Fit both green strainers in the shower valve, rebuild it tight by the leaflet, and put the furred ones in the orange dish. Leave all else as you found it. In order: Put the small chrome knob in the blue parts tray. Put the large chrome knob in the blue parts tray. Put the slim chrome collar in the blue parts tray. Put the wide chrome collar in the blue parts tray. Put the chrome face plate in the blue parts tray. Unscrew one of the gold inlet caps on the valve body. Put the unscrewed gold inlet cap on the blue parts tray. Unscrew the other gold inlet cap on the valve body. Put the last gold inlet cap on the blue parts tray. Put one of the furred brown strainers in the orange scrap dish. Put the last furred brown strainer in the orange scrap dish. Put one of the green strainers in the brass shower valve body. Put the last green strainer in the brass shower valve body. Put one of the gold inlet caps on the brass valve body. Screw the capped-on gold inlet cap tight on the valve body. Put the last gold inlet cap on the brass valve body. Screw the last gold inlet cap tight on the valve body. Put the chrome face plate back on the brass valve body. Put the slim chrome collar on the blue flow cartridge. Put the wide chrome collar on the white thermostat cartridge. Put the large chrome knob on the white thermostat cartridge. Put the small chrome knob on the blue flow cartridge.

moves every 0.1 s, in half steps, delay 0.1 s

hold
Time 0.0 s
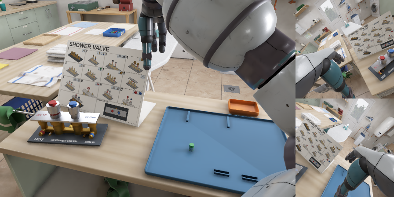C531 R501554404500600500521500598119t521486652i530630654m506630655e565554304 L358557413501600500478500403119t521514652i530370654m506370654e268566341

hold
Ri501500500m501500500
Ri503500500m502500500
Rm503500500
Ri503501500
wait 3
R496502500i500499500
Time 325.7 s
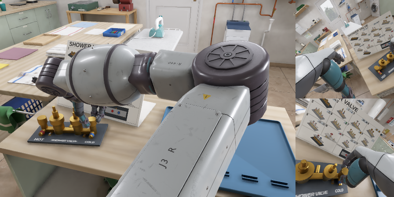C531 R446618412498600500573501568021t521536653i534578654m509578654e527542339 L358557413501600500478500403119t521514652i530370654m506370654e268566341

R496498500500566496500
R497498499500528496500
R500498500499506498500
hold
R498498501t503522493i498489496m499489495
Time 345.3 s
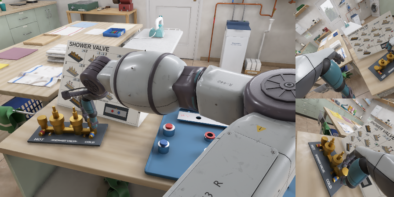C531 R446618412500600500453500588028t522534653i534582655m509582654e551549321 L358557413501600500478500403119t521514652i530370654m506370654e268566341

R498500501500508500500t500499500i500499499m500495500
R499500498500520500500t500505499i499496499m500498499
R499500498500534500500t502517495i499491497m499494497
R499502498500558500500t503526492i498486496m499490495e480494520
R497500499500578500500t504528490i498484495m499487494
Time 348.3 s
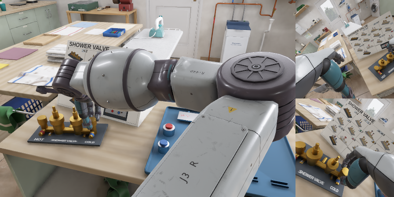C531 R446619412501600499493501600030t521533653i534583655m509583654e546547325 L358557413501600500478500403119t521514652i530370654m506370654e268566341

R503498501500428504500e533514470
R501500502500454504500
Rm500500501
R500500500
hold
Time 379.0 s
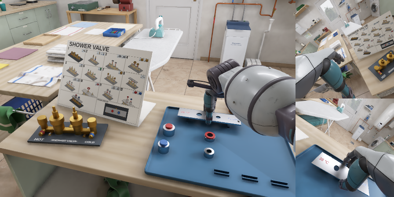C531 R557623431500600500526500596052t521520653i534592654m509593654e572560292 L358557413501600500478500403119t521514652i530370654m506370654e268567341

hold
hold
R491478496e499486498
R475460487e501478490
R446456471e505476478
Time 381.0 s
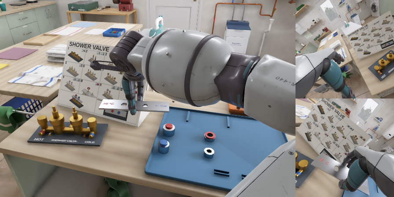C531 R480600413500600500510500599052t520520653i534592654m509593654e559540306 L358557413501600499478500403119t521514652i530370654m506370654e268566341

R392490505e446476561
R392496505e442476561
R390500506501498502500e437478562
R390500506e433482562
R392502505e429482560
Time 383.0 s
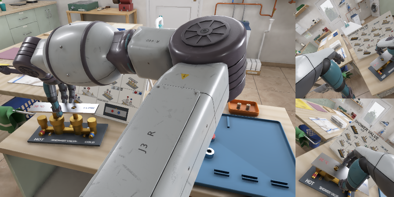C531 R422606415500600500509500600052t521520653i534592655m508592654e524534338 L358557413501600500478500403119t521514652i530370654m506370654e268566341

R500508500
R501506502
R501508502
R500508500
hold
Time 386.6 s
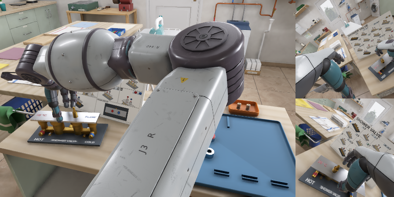C531 R423606415500600500509500600065t521514653i534600655m509601655e525533336 L358557413501600500478500403119t521514652i530370654m506370654e268566341

R579448478500502500500t500501500e561484447
R601482473500504500500e575502440
R611506474498506501500e581510434
R611510474498506501500
R609512473497506499500
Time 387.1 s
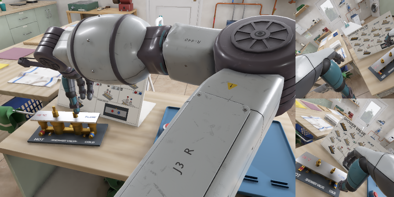C531 R446598410499600500512500599064t522516653i534600655m509601655e545533320 L359557413501600500478500403119t521514652i530370654m506370654e268566341

R609514470499506498500e578552436
R609516470499506498500e576556433
R610518472e568548428
R610516475500504500500e559532422
R609516473500506500500e554530421
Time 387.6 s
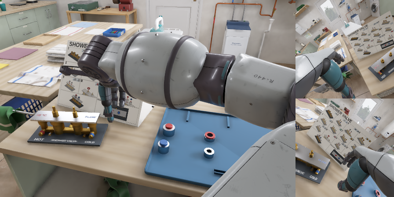C531 R475602403500600500517500599064t522516653i534600655m509601655e564545301 L359557413501600500478500403119t521514652i530370654m506370654e268567341

R609514470499506498500e550528418
R610516472497506499500e544528420
R609516473498506501500e539532420
R609516473500506500500e537532417
R610516472500506500500e533532417
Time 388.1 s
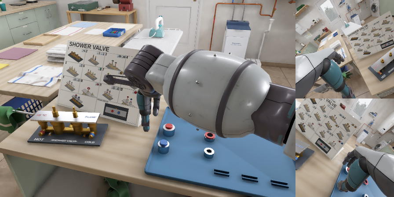C531 R504606396499600500522500598064t522516653i534600655m509601655e576553279 L358557413501600500478500403119t521514652i530370654m506370654e268567341

R609516470500506500500e526530422
R609516470499506498500e522532427
R609514473499506498500e519530429
R604514476500506500500e515526434
R595514477
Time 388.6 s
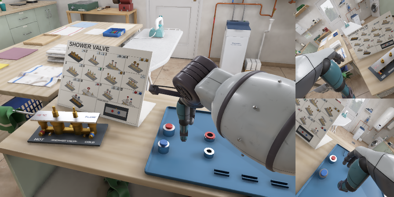C531 R533610389500600500527501596064t522516653i534600655m509601655e582561260 L358557413501600500478500403119t521514652i530370654m506370654e268567341

R575510480500504500500
R554508484
R528504492501502497500
hold
hold
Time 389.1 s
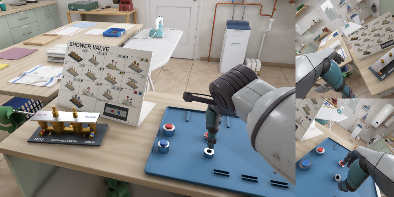C531 R548612385500600500529500596064t522516653i534600655m509601655e583565252 L358557413501600500478500403119t521514652i530370654m506370654e268567341

hold
hold
R500526500t500503500i500496500m500496500
R500554500t500507500i500493500m500493500
R500574500t500510500i500490500m500490500
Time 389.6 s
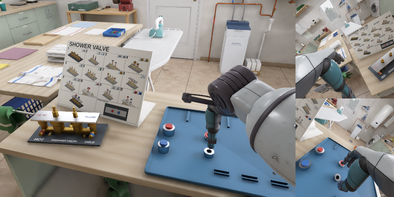C531 R547617385500600500529500596058t522518653i534597655m509597655e583566252 L358557413501600500478500403119t521514652i530370654m506370654e268566341

R500574500t500510500i500495500m500495500e501512497
R501560497t500504500i500494500m500495500e500508500
R499536498t500503500m500496500e500504500
R499518498t500502499i500498499m500498499
Rt500511498i499494499m500494498
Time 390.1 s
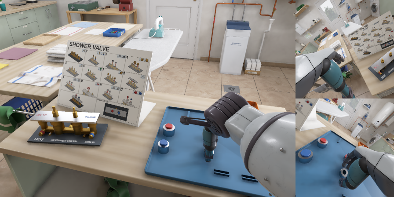C531 R547630385500600500529500596040t522527653i534588655m509588654e583568252 L358557413501600500478500403119t521514652i530370654m506370654e268566341

Rt499500500i500499500m501500500
Rt500505499i500497500m500497500
Rt500497501i500501501m500501501
Rt500502500i500497500m500496500
Rt500502500i500496500m500496500
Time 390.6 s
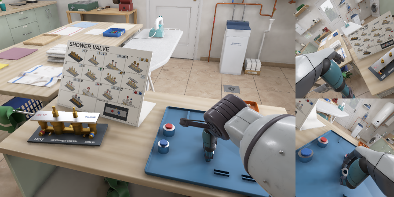C531 R547630385500600500529500596034t522531653i534585655m509586654e583568252 L358557413501600500478500403119t521514652i530370654m506370654e268566341

Rt500504500i500495500m500496500
Ri500495500m500496500
Rt500503500i500495500m500496500
Rt500498500i500499500m500496500
Rt500503499i500498499m500499499
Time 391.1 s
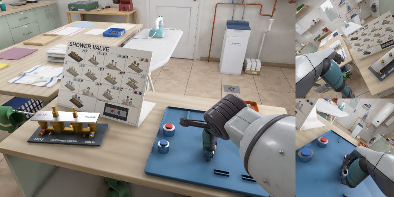C531 R547630385500600500529500596025t522534653i534579655m509580654e583568252 L358557413501600500478500403119t521514652i530370654m506370654e268566341

Rt501513497i499495498m500496498
Rt502522494i499490497m500493497
R500498500t502522494i498490497m499491497
R500490500t502521494i498489497m499490496
R500480500
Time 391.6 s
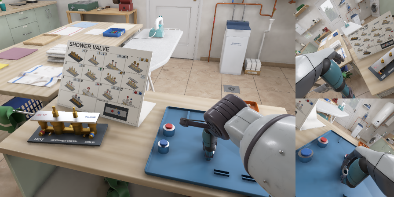C531 R547629385500600500529500596021t522537652i533578654m509580654e583568252 L358557413501600500478500403119t521514652i530370654m506370654e268566341

R500464500
R501456502
R501468502
R500488500
hold
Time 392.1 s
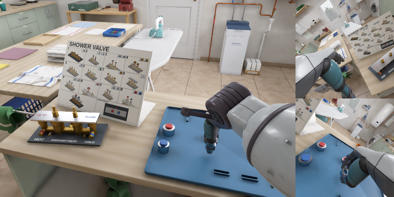C531 R547622385500600500529500596021t521537653i533578654m509580654e583567252 L358557413501600500478500403119t521514652i530370654m506370654e268566341

hold
R488480503
R470462509
R437458517e493470540
R410468522498498501500
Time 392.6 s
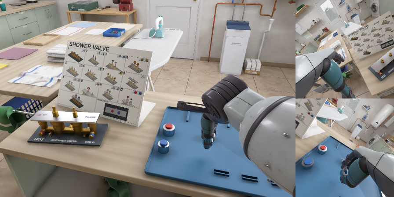C531 R541616387500600500529500596021t521537653i533578654m509580654e583564256 L359557412501600500478500403119t521514652i530370654m506370654e268567341

R394474527500496500500
R393480530500494500500
R392482529500494500500e479466578
R394480527498494501500e474460578
R391478527500494500500e473464577
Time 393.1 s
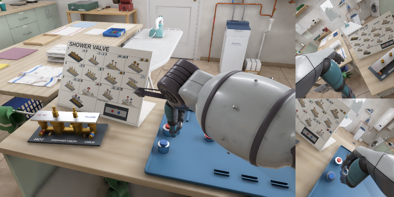C531 R511610394500600499524500597021t521537653i533578654m509580654e578555275 L358557413501600500478500403119t521514652i530370654m506370654e268566341

R391478527500492500500e466468581
R392478529501492502500e462470581
R394480527501494502500e457472582
R394482527500494500500e455470581
R394480527500494500500e447466581
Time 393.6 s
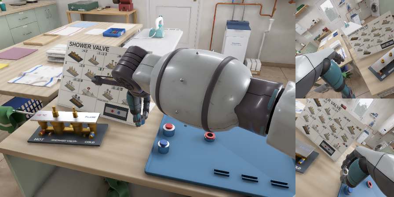C531 R485605400500600500519500598021t521537653i533578654m509580654e567547297 L358557413501600499478500403119t521514652i530370654m506370654e268566341

R392478529501494502500e444468579
R394480527501494502500e440470577
R394480527500494500500
R394480527500494500500
R391482527501494502500e429478571
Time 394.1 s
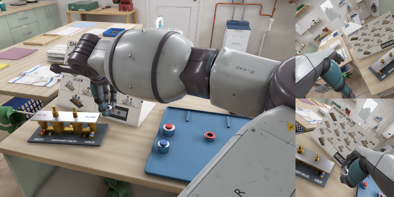C531 R457600407500600499514501599021t521537653i533578654m509580654e551540317 L358557413501600500478500403119t521514652i530370654m506370654e268566341

R394486527501494502500e426476566
R404488524502494499500e431480559
R416494521502494499500e440492550
R439496516501496502500e454496536
R462500510e472494520
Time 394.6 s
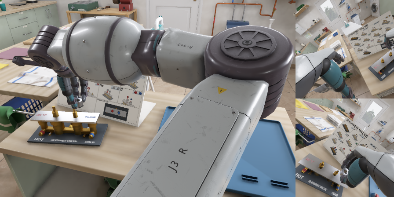C531 R432597413500600499509501600021t521537653i533578654m509580654e534536331 L358557413501600499478500403119t521514652i530370654m506370654e268567341

R484500505e487496509
R496500500e495500503
Re503506501
hold
hold
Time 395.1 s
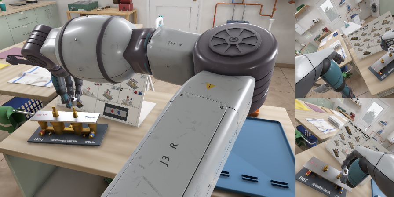C531 R431597413499600500509500600021t521537653i533578654m509580654e532536332 L358557413501600500478500403119t521514652i530370654m506370654e268566341

R500514500
R500528500
R500534500
R500528500e498506504
R500520500
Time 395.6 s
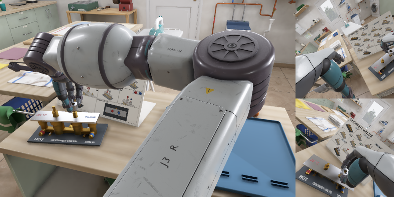C531 R431603413500600500509500600021t521537653i533578654m509580654e532538333 L358557413501600500478500403119t521514652i530370654m506370654e268567341

R500510500
R500508500
R501508502
R501508502
R500506500
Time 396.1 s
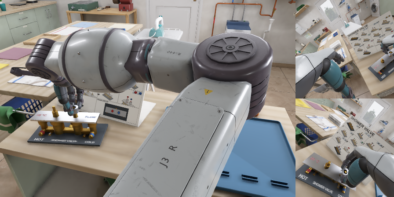C531 R431606413499600500509500600021t521537653i533578654m509580654e533539334 L358557413501600500478500403119t521514652i530370654m506370654e268567341

R499504498
hold
hold
hold
R500510500
R500520500
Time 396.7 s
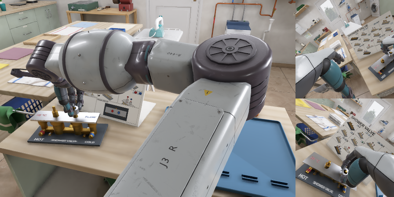C531 R431607413499600500509500600021t521537653i533578654m509580654e533540334 L358557413501600500478500403119t521514652i530370654m506370654e268567341

R500522500
R500516500
hold
R500504500
hold
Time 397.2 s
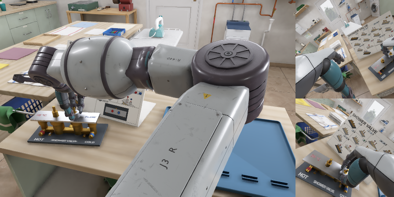C531 R431610413499600500509500600021t521537653i533578654m509580654e533542335 L358557413501600500478500403119t521514652i530370654m506370654e268567341

hold
Rt501516496i499491498m500493498
Rt500505499i500497499m500497499
R500498500t500499500i500501500m500501500
hold
Ri500501500m500501500
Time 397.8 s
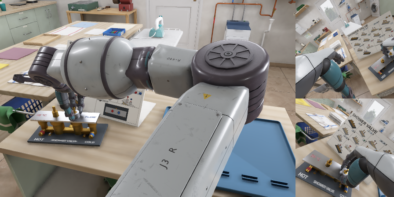C531 R431610413499600500509500600025t521535653i534579655m509581654e533542335 L358557413501600500478500403119t521514652i530370654m506370654e268567341

Rt501500500i500501500m500501500
Rt500498500i500503500m500503500
Rt500493500i500509500m500507500
Rt500490500i500510500m500508500
Rt500493500
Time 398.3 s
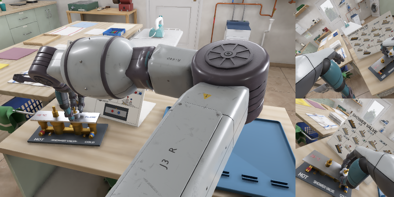C531 R431610413499600500509500600041t521527653i534589655m509589654e533542335 L358557413501600500478500403119t521514652i530370654m506370654e268567341

Ri500503500
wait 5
R500498500
R500494500
R500488500
R502472499e498482494
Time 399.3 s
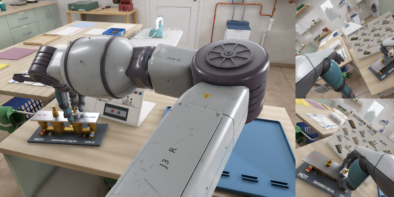C531 R431609413499600500509500600044t521525653i534590655m509590654e533542335 L358557413501600500478500403119t521514652i530370654m506370654e268567341

R506454498e500472488
R529444498
R559448496
R587472494500502500500e558498449
R602496492e563506443
